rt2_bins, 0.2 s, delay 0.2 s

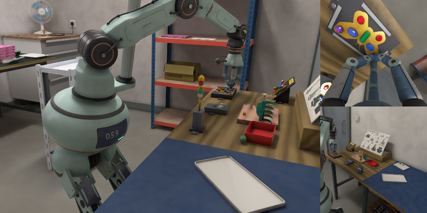R 200 622 847, -1 0 -100, -50 87 0, 0, tips 0 -7 147, 7 4 147, -6 4 147. Base. Camera 773 -633 1172, -60 73 -32, 77 64 2

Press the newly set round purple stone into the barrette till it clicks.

0 128 128 121 128 128 128 255 128 129 128 127 127 127 129 127 127 128 128 128
